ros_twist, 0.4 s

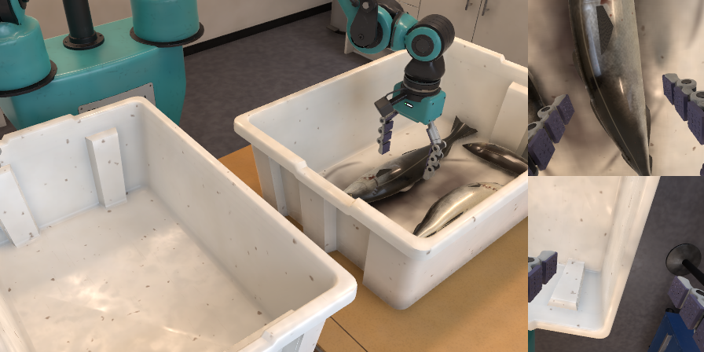R 420 -380 252, 0 0 -100, 0 -100 0, 116. L 613 363 65, 0 0 -100, -100 -2 0, 98. Camera 1125 -401 700, -62 49 -61, 62 78 0

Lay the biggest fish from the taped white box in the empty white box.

right_twist: {linear: {x: 0.000, y: 0.000, z: 0.000}, angular: {x: 0.00, y: 0.00, z: 0.00}}
right_gripper: {position: 0.116}
left_twist: {linear: {x: 0.000, y: 0.002, z: -0.025}, angular: {x: 0.00, y: 0.00, z: 0.00}}
left_gripper: {position: 0.098}
